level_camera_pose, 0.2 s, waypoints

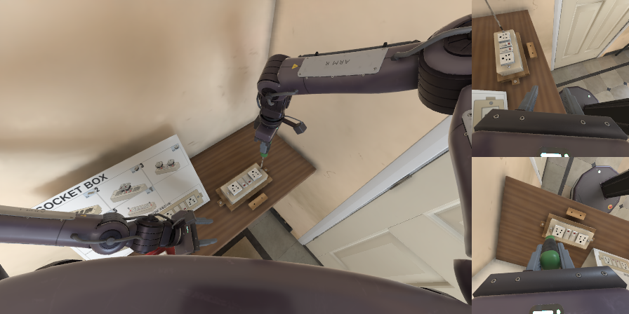R 101 558 412, 0 100 0, -48 0 -88, 29. L -79 658 155, 64 74 21, 27 4 -96, 49. Base. Head 4 57. Camera 770, 0 84 55, 100 0 0
R525640353500600500452500412029 L480665289564574521527504404049 B500500500 E500500

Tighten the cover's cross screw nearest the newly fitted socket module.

R525641353500600500521500402000 L480665289563574521528503404049 B500500499
